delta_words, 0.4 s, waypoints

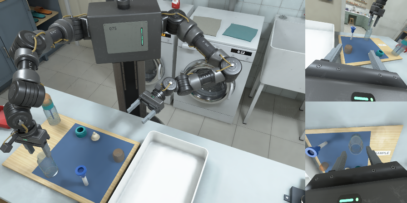R -429 761 521, 0 100 0, -97 0 22, 60. L -75 772 715, -68 17 -71, -73 0 69, 82. Base. Camera 920, -1 69 72, 100 1 0

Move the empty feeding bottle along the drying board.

R right 1 down 22 tipaway 0 L right 0 B500500500
